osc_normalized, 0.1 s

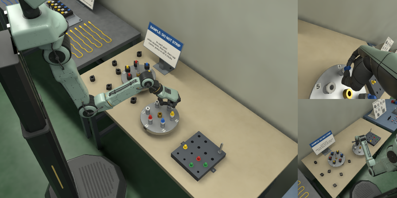R 589 -95 971, 2 -1 -100, 92 -38 2, 7, tips 22 37 128, 25 72 130, 8 54 76, -13 51 68. Base. Camera 41 -1093 2328, 25 60 -75, 92 -39 0

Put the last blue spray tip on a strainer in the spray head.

[0.000, 0.000, 0.000, 0.000, 0.000, 0.000, 0.86, 0.006, 0.005, -0.001, 0.000, 0.000, 0.000, 0.000, 0.000, 0.000, 0.000, 0.000, 0.000, 0.000, 0.000, 0.000]
